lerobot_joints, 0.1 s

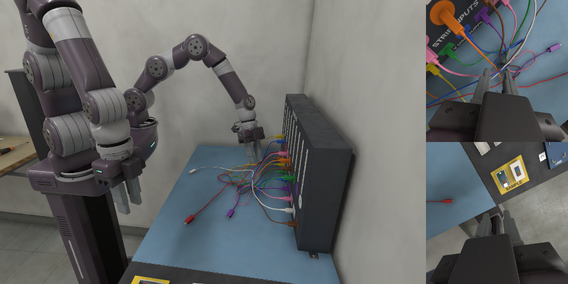R joints 28 -2 6 145 1 27 -12, 255 -291 230, 5 -2 -100, -30 -95 0, 26. L joints 4 40 12 94 42 27 -94, 537 157 128, 22 -29 -93, -80 -60 -1, 26. Torso joints 732. Base. Camera 526 -681 562, -17 90 -40, 98 17 -3
{"right_j1.pos": 28.3, "right_j2.pos": -1.8, "right_j3.pos": 6.1, "right_j4.pos": 145.4, "right_j5.pos": 1.0, "right_j6.pos": 27.3, "right_j7.pos": -11.8, "right_grip.pos": 27, "left_j1.pos": 4.3, "left_j2.pos": 40.4, "left_j3.pos": 12.2, "left_j4.pos": 94.3, "left_j5.pos": 41.9, "left_j6.pos": 26.9, "left_j7.pos": -94.3, "left_grip.pos": 27, "t1.pos": 732.4, "forward.pos": 0.0, "left.pos": 0.0, "turn_left.pos": 0.0}

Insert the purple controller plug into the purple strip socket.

{"right_j1.pos": 28.4, "right_j2.pos": -1.8, "right_j3.pos": 6.1, "right_j4.pos": 145.4, "right_j5.pos": 1.0, "right_j6.pos": 27.3, "right_j7.pos": -11.9, "right_grip.pos": 27, "left_j1.pos": 1.0, "left_j2.pos": 40.8, "left_j3.pos": 13.9, "left_j4.pos": 93.8, "left_j5.pos": 43.0, "left_j6.pos": 28.1, "left_j7.pos": -101.0, "left_grip.pos": 27, "t1.pos": 732.4, "forward.pos": 0.0, "left.pos": 0.0, "turn_left.pos": 0.0}
